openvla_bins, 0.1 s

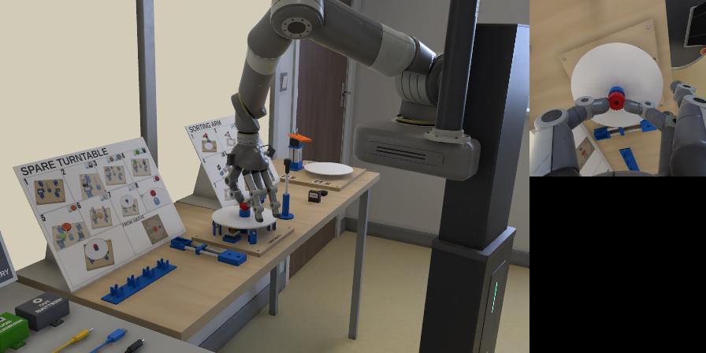R -54 76 1440, -4 96 28, 66 23 -72, 20, tips 0 -25 159, 30 95 176, 0 19 161, -30 95 175. Base. Camera 1356, 3 -96 -27

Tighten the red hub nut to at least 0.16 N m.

128 127 128 128 127 126 42 128 126 128 128 128 128 128 130 128 128 128 128 128 128 128
